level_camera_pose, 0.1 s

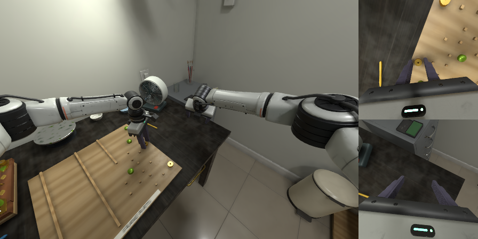R 105 442 525, 7 85 52, 93 14 -35, 96. L -178 503 395, 0 100 -1, -18 -1 -98, 38. Base. Camera 529, 0 65 76, 100 0 0
R526611381507585552593514465096 L456626349500600499482499402038 B500500500

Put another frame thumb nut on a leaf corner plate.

L456626349500600500483500402000
